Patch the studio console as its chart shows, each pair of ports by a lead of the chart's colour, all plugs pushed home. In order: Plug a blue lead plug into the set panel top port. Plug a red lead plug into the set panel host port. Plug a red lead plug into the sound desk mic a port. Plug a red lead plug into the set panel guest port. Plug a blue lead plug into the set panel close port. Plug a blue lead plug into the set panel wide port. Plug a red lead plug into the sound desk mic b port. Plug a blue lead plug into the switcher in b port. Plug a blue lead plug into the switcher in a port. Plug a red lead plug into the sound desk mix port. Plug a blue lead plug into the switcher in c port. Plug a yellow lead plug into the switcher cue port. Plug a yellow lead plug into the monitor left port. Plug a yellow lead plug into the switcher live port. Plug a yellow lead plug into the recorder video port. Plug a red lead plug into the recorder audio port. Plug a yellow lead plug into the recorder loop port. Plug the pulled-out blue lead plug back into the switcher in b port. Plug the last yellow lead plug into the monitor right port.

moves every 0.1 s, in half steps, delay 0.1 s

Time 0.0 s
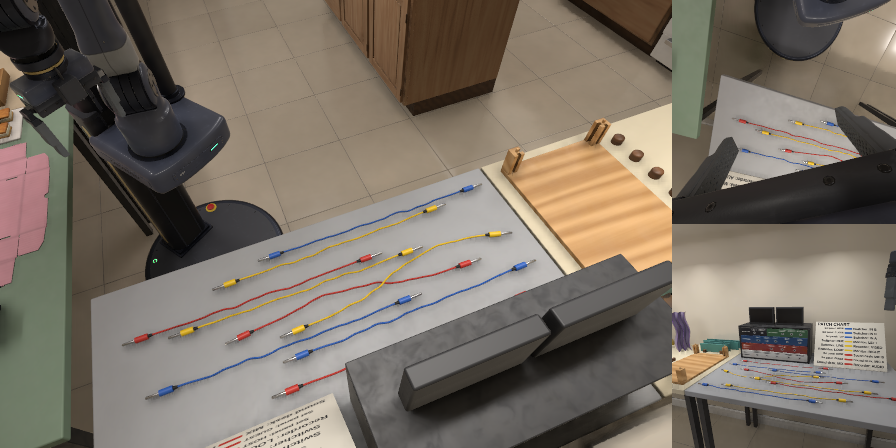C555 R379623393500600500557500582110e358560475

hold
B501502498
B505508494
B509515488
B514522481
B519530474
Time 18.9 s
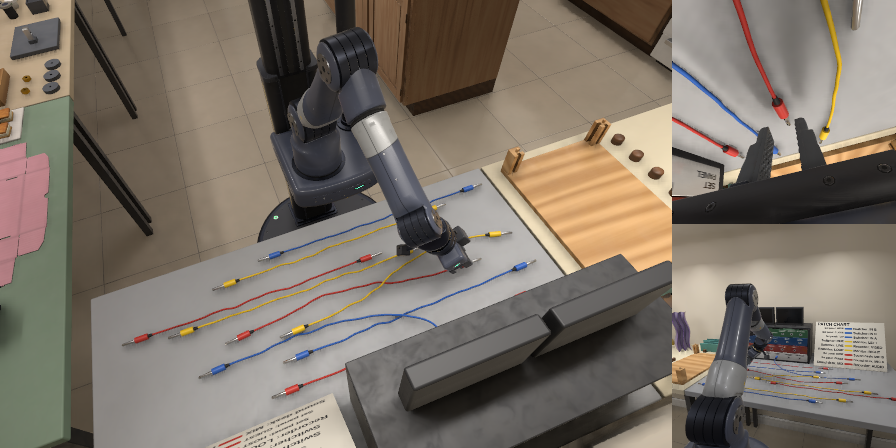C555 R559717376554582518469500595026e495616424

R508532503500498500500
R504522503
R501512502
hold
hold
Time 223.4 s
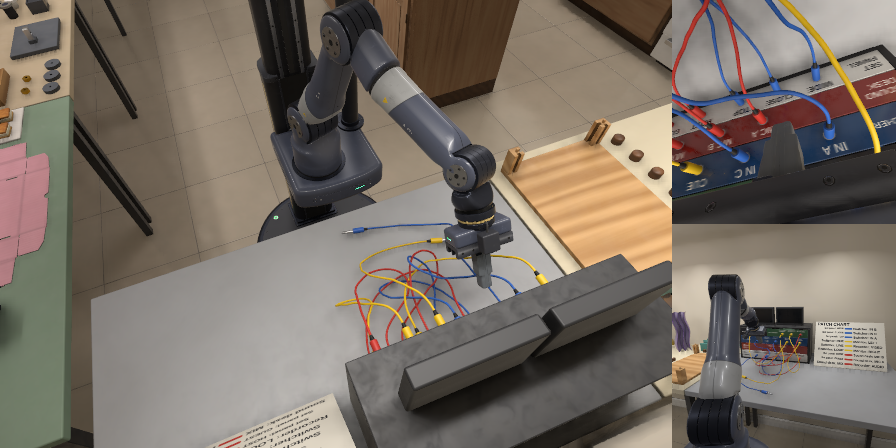C555 R555682346518582445595500531007e494606441

R465450547500530500500
R458460550500534500500
R454472550500536500500
R451486554500538500500
R449498555500538500500
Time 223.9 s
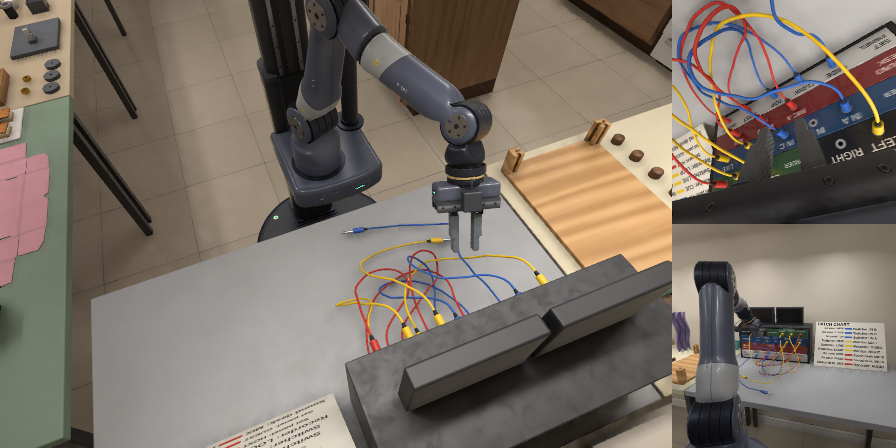C555 R544672359500582442600500500026e488601453

R447506556500536500500
R447512554503536501500
R447518551503538501500
R449522550500538500500
R449526550500536500500
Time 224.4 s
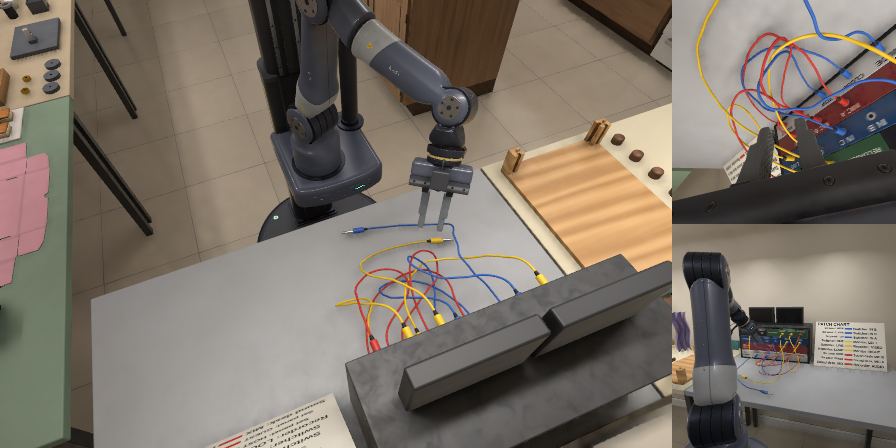C555 R530676373480582446594500465026e483598460

R450530548500536500500
R452532547502536499500
R452536547502536499500
R452538547501538502500
R455540543501536502500
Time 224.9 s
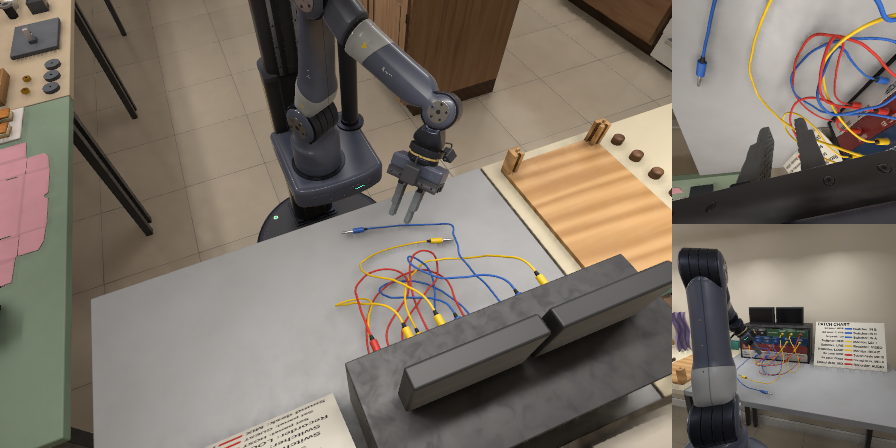C555 R516685386463582456576500435026e482598462

R455544543502536499500
R456544542502536499500
R458546541500538500500
R461548538500538500500
R463552534500536500500
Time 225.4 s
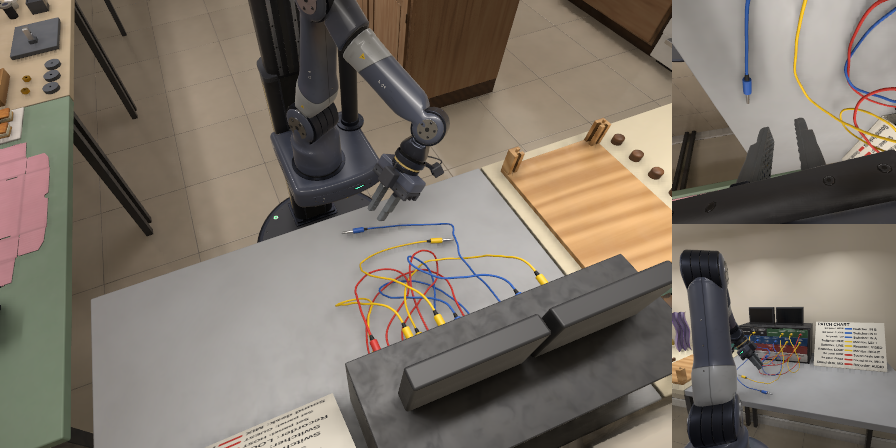C555 R505698398450582472549500413026e484598460

R469550531500536500500
R475548526502536499500
R482544518502534499500
R489532510500526500500
R494520505500518500500
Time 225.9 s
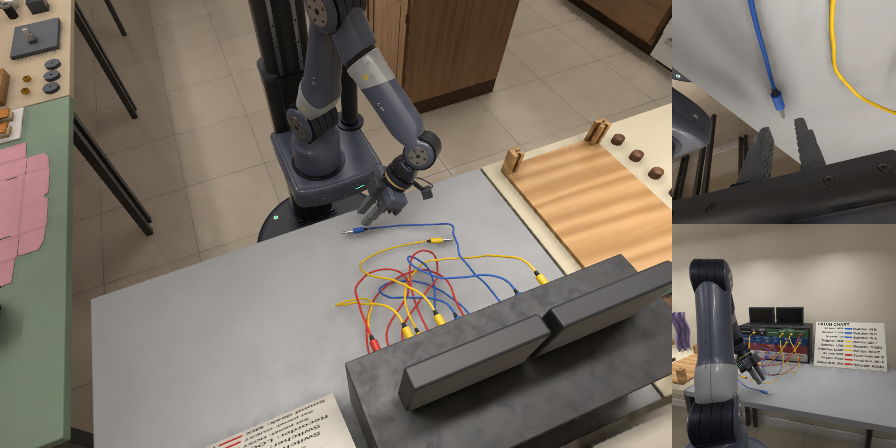C555 R499710404443582489520500402026e490601452

R496510502
R500502500500502500500
hold
hold
R490520498
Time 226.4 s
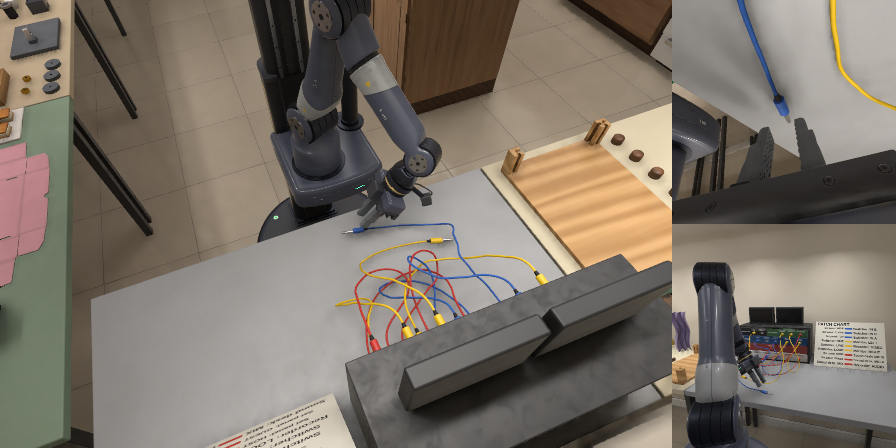C555 R499712404443582491516500401026e491602451

R485538496500498500500
R487540496
R489532496
R493522499
R496514500
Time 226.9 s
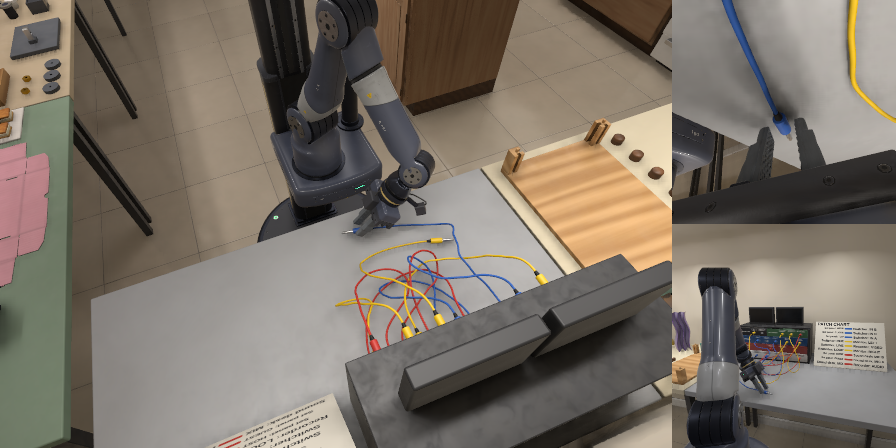C555 R496721403443582491516500401026e495605446

hold
hold
R498500501499500498474
hold
hold
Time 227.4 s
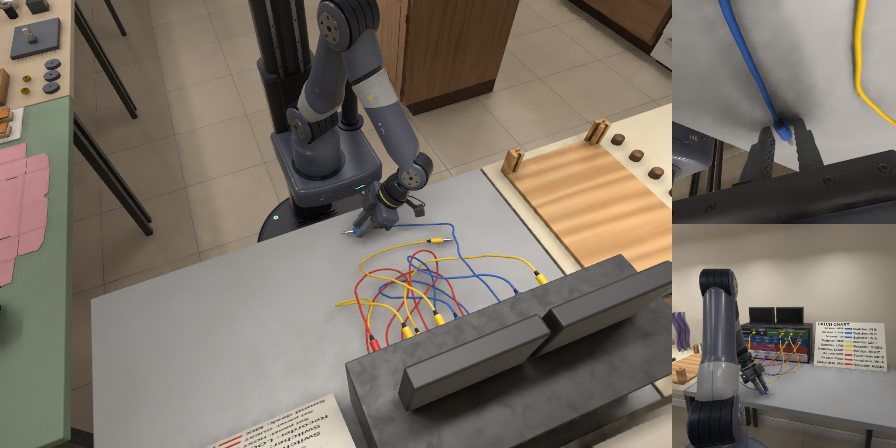C555 R496722403443582490516500401014e495605445

hold
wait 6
R499500498
hold
hold
hold
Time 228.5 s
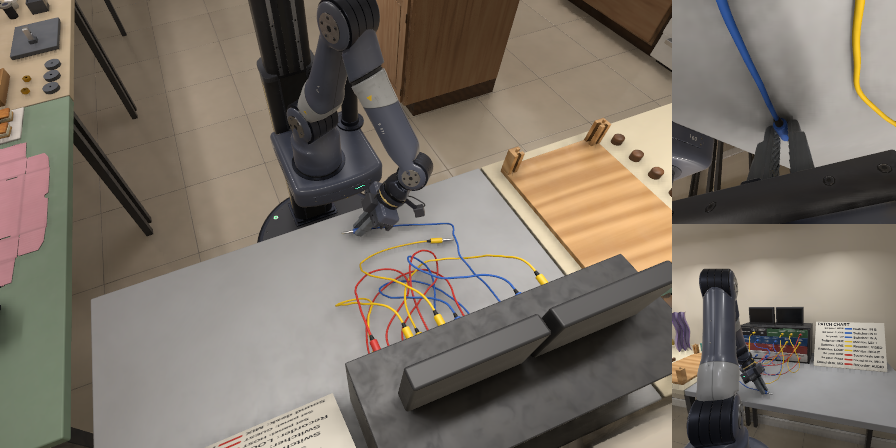C555 R496722403443582490516500401012e495605445

R504478496500490500500
R512454487500478500500
R520440481500470500500
R527436473500466500500
R534436465500464500500
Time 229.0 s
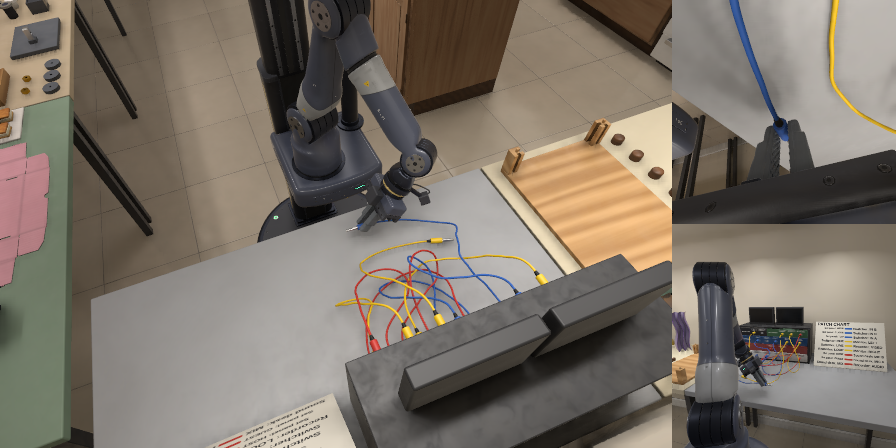C555 R500710398447582479537500407012e489601453

R536440464500466500500
R529454472500474500500
R520470481500482500500
R510484488
R503494496498498501500
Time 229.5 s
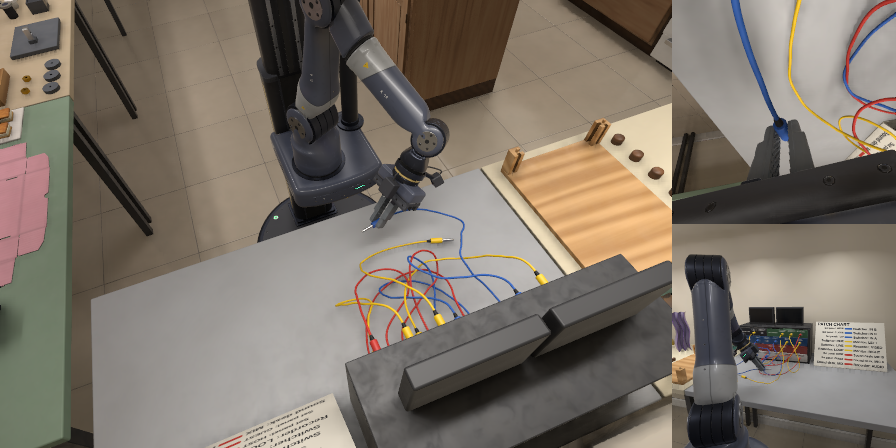C555 R507699392453582468556500417012e486599457

hold
hold
hold
R519476479500484500500
R540452460500468500500
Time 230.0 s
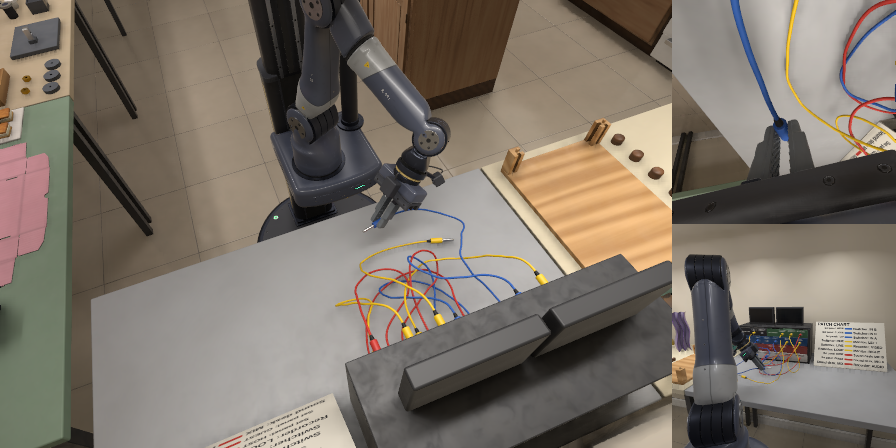C555 R509697390454582465560500420012e486599458

R548444453500464500500
R550444452500462500500
R551448450500462500500
R551452450499464498500
R553454449499464498500
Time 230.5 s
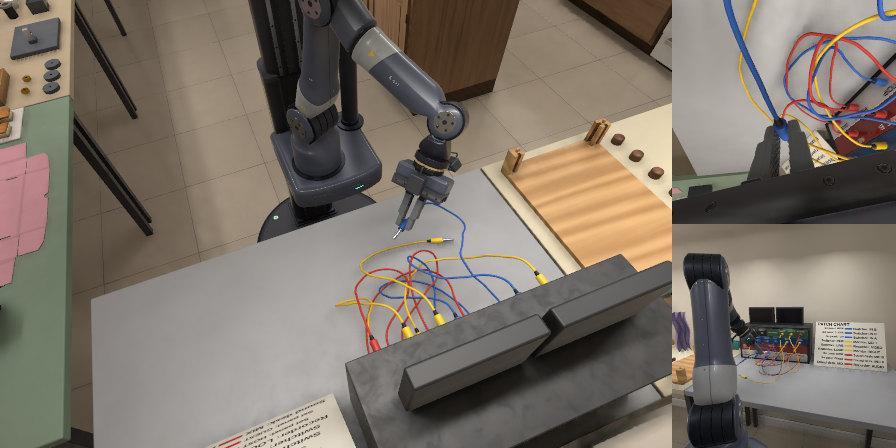C555 R524683377469582452584500446012e486599458

R554458448500462500500
R557462444500462500500
R556468443499464498500
R557474440497462499500
R557484440498462501500
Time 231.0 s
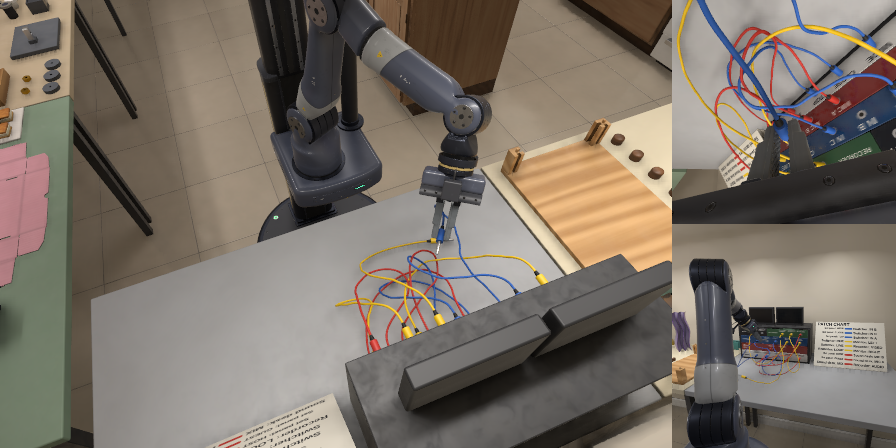C555 R540674361487582444598500478012e490601452

R556498443500464500500
R553512442499464498500
R546528445499462498500
R538540456499462498500
R526548467499464498500
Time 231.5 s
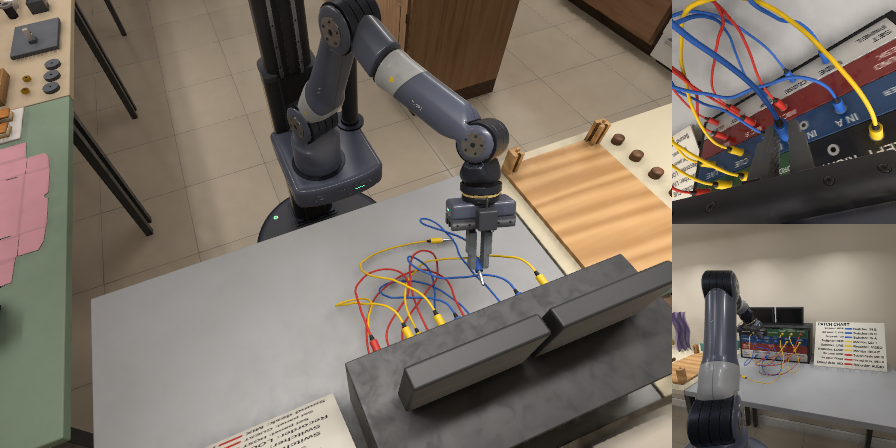C555 R554679346507582444599500513012e496607442

R516548478499466498500
R507538487500472500500
R504524494500482500500
R499512498499492498500
hold
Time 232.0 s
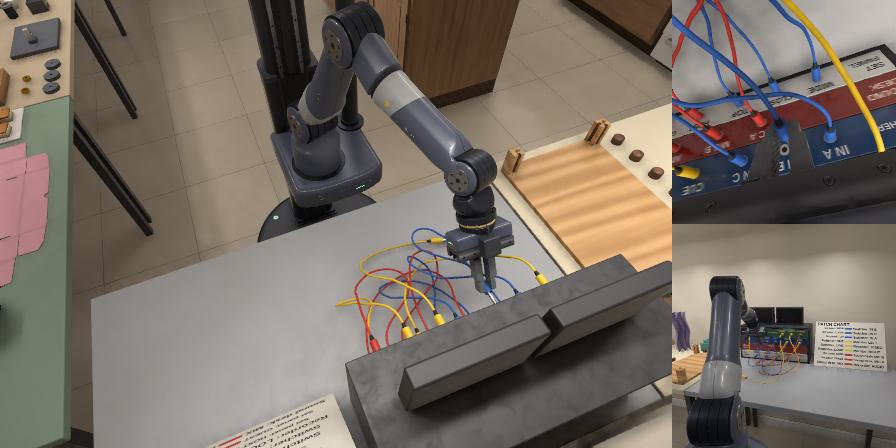C555 R557688343519582446594500534012e497609437

R498498501500500500500
R499498503
R498498501
R492498493
R488498486
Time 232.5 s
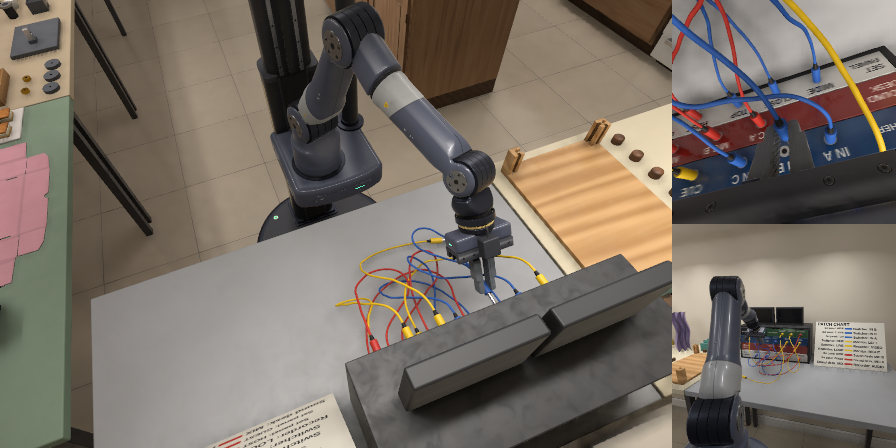C555 R556688342520582446594500534012e497609437

R489498483
R494500483
R498500483
R501498484
R503498483
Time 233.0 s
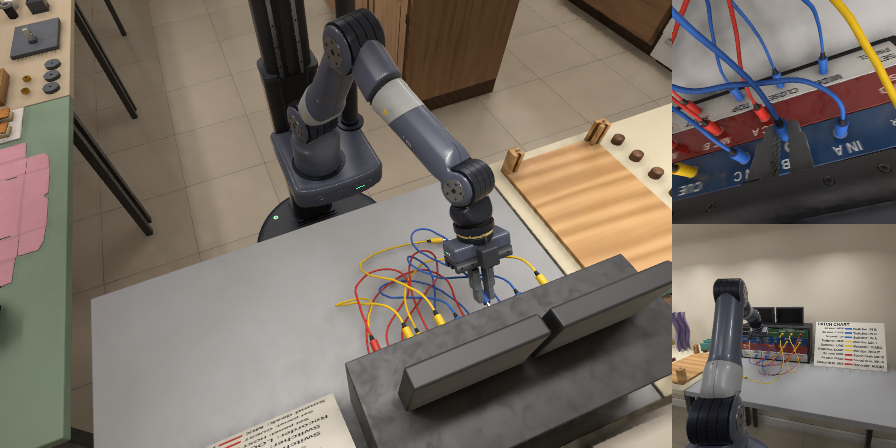C555 R556688337520582446594500534012e497611434

R506498481
R508498480
R508498480
R511498477
R511498477
